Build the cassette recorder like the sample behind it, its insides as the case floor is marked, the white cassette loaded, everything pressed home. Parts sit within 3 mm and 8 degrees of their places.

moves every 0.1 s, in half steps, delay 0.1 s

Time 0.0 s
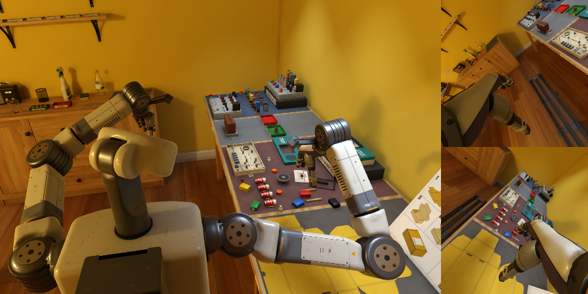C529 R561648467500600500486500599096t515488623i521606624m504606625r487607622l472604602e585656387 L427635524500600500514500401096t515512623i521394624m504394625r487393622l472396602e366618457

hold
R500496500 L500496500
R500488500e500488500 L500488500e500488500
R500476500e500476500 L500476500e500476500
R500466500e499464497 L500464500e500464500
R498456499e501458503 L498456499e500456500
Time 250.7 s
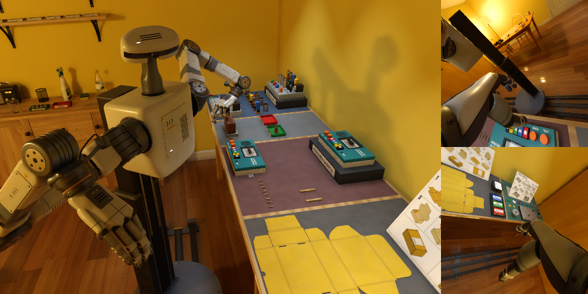C529 R444617368500600500589500455096t515488623i521606624m504606625r487607622l472604602e364625393 L491672637484598488577520560070t515496625i524411625m506411625r490460566l478461560e457585640

hold
hold
hold
hold
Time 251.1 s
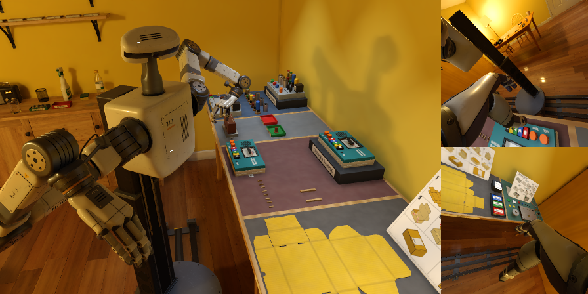C529 R444617368500600500589500455096t515488623i521606624m504606625r487607622l472604602e364625393 L491672637484598488577520560070t515496625i524411625m506411625r490460566l478461560e457585640

done
